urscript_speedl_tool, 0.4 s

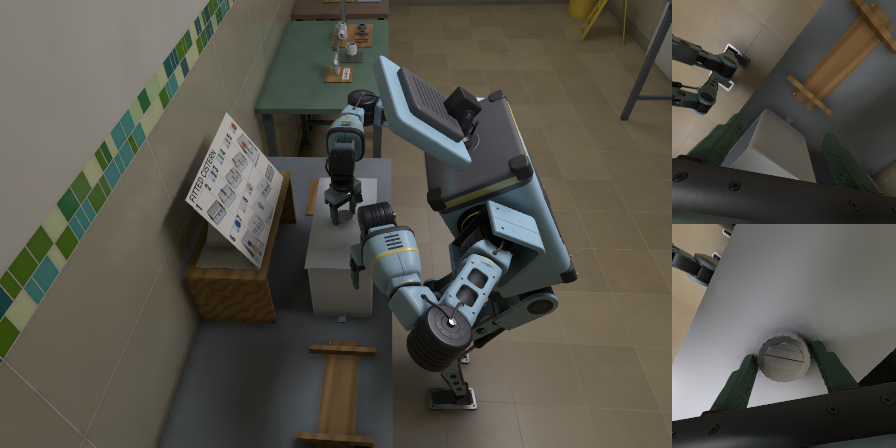R -18 1010 1069, -1 100 0, -73 0 -68, 64. L 58 940 762, 0 100 0, -92 0 -38, 91. Base. Camera 1264, -3 70 71, 100 4 0

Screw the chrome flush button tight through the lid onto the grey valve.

speedl(in_tool([-0.001, 0.000, -0.001, 0.01, 0.01, -2.08]), a=5) # right
rq_move(107) # right
speedl(in_tool([0.000, 0.000, 0.000, 0.00, 0.00, 0.00]), a=5) # left
rq_move(44) # left
set_base([0.000, 0.000, 0.000])
